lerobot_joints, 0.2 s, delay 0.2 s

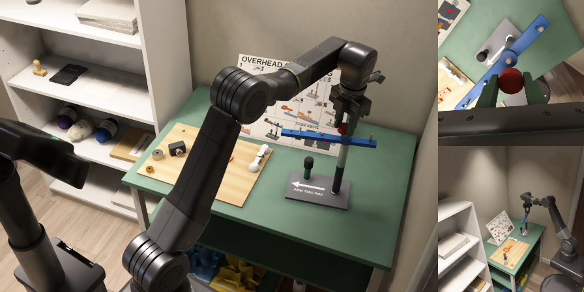R joints 12 47 43 1 91 -167, 671 -199 295, -1 1 -100, -42 -91 -1, 37. Torso joints 415. Camera -343 -483 1143, 60 43 -67, 56 -83 -3
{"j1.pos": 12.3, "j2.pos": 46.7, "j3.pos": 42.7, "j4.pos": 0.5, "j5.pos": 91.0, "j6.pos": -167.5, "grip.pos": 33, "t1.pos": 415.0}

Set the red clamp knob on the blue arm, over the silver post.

{"j1.pos": 12.5, "j2.pos": 47.2, "j3.pos": 41.8, "j4.pos": 0.3, "j5.pos": 90.8, "j6.pos": -168.2, "grip.pos": 25, "t1.pos": 415.0}
